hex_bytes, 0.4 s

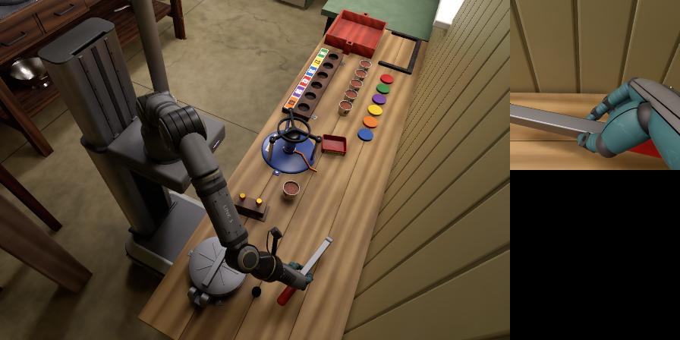R 186 831 264, 50 74 45, 67 0 -74, 5, tips 11 26 104, 15 50 106, 5 37 54. Base. Camera 908, 5 82 58, 100 -6 0

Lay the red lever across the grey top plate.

8157A77C47F87FC803FFF80080080080080080080180D7F3800800800
